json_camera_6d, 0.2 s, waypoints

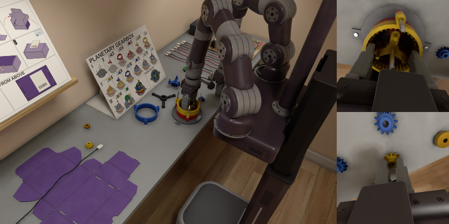R 266 -105 1517, -7 74 66, 82 -34 46, 15. L 95 -42 1363, -7 74 67, 54 -53 65, 66. Base. Camera 948, 7 -74 -67
{"right": {"position": [0.266, -0.105, 1.517], "rotation": [-0.574, -0.573, 0.585, 0.816, -0.343, 0.465], "gripper": 0.015}, "left": {"position": [0.095, -0.042, 1.363], "rotation": [-0.839, -0.407, 0.360, 0.539, -0.535, 0.651], "gripper": 0.066}, "base": [0.000, 0.000, 0.000]}

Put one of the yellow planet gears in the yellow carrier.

{"right": {"position": [0.261, -0.115, 1.502], "rotation": [-0.581, -0.573, 0.579, 0.812, -0.350, 0.468], "gripper": 0.009}, "left": {"position": [0.096, -0.055, 1.352], "rotation": [-0.839, -0.408, 0.360, 0.539, -0.534, 0.651], "gripper": 0.066}, "base": [0.000, 0.000, 0.000]}
